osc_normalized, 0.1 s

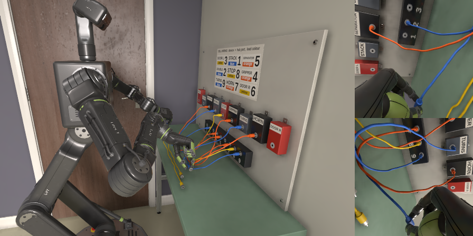R 385 -258 110, 13 -63 -76, 99 9 10, 2, tips 14 34 124, 16 57 125, 7 45 64, -10 42 57, -21 41 52. L 401 282 101, 15 63 -76, -99 11 -10, 2, tips 14 -34 125, 16 -57 126, 6 -45 64, -10 -43 57, -22 -42 52. Base. Camera 176 -890 497, 23 93 -29, 97 -24 2

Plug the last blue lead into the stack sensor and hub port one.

[0.019, 0.068, 0.049, -0.001, 0.003, 0.012, 1.00, -0.007, -0.030, 0.006, -0.006, 0.025, 0.006, 0.000, 0.000, 0.000, 0.000, 0.000, 0.000, 0.000, 0.000, 0.000, 0.001, -0.025, 0.053, 0.000, 0.000, 0.000, 0.99, 0.000, 0.037, 0.012, 0.000, -0.032, 0.013, 0.000, 0.000, 0.000, 0.000, 0.000, 0.000, -0.002, 0.000, -0.006, 0.000, 0.000, 0.000]
